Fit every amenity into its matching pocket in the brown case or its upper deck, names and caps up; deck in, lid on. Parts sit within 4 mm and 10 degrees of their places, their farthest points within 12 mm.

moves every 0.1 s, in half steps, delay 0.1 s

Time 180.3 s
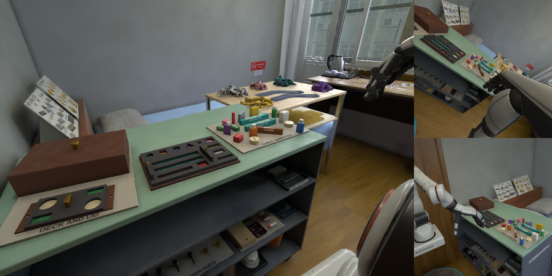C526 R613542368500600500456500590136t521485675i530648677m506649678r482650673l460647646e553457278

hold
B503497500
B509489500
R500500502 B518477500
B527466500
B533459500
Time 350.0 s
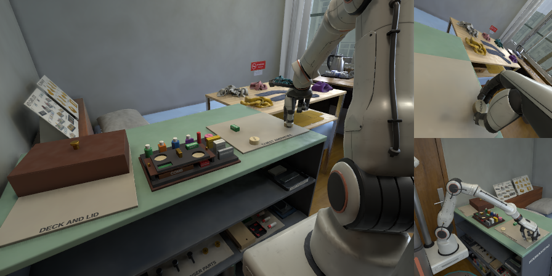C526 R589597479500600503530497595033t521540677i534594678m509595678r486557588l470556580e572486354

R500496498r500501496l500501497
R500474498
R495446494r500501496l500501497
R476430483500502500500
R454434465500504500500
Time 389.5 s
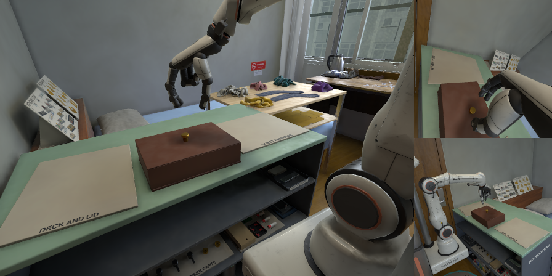C526 R482548408495600501406494533059t521526677i534607679m509607678r486557594l470556585e571479313

hold
hold
hold
hold
hold
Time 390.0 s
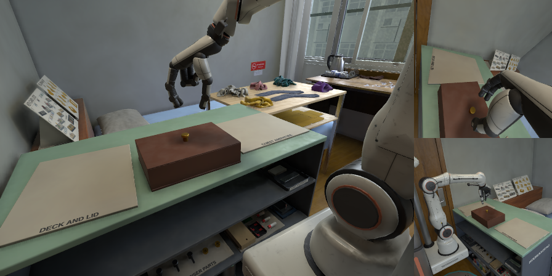C526 R482548408495600501406494533059t521526677i534607679m509607678r486557594l470556585e571479313

done
